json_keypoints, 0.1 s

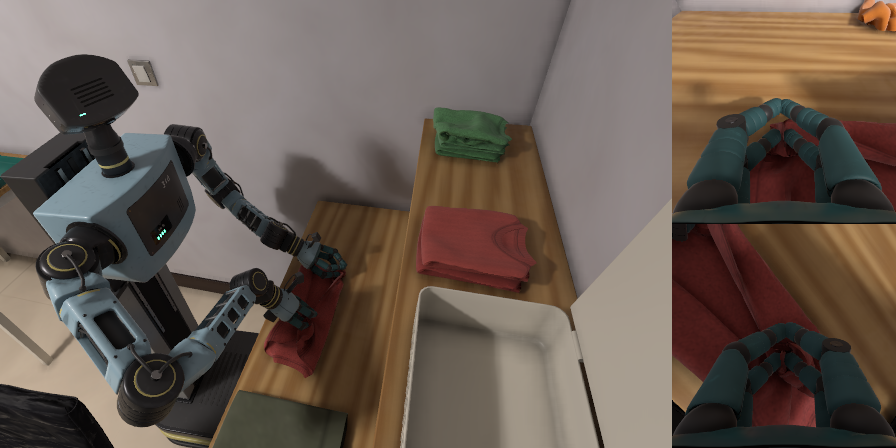R 450 -47 47, 50 22 -84, 67 -71 22, 0, tips 18 -3 131, 19 6 132, -19 7 132, -19 -8 132. L 507 139 42, 88 -7 -47, -8 -100 0, 0, tips 18 2 131, 19 -7 133, -19 -10 131, -19 7 132. Base. Camera 663 -604 921, -15 72 -67, 99 16 -5
{"right": {"points": [390.0, -73.9, 147.6, 443.7, -40.2, 45.2, 457.2, -54.3, 49.5], "thumb": [18.1, -2.8, 131.3], "index": [18.6, 6.3, 132.1], "middle": [-18.6, 6.7, 132.0], "ring": [-18.6, -8.5, 132.2]}, "left": {"points": [401.3, 148.2, 98.7, 506.1, 129.2, 42.4, 507.7, 149.1, 42.3], "thumb": [18.2, 1.7, 131.4], "index": [18.6, -7.3, 132.6], "middle": [-18.6, -9.9, 131.3], "ring": [-18.6, 6.6, 131.6]}, "base": [0.0, 0.0, 0.000]}

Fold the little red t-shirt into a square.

{"right": {"points": [400.1, -75.2, 149.0, 453.7, -41.4, 46.6, 467.2, -55.5, 51.0], "thumb": [18.2, 24.2, 113.0], "index": [18.6, -32.4, 101.3], "middle": [-18.6, -33.0, 100.9], "ring": [-18.6, 33.1, 100.3]}, "left": {"points": [401.4, 148.3, 98.6, 506.1, 129.3, 42.3, 507.8, 149.3, 42.2], "thumb": [18.1, -25.8, 112.5], "index": [18.6, 32.3, 100.9], "middle": [-18.6, 28.6, 103.4], "ring": [-18.6, -31.6, 101.7]}}
